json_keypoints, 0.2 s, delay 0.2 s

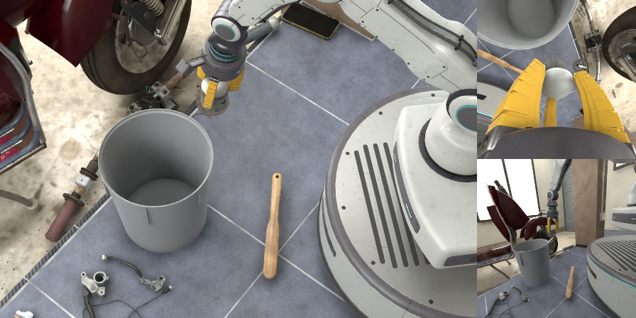R 486 -270 328, 14 -9 -99, 55 -82 15, 55. Camera 580 711 1687, -8 -51 -86, -99 13 1
{"arm": {"points": [468.8, -258.9, 446.6, 464.8, -238.8, 322.6, 506.3, -300.2, 333.9]}}

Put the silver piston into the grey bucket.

{"arm": {"points": [528.0, -191.3, 464.5, 526.7, -176.5, 341.3, 570.1, -221.7, 351.8]}}
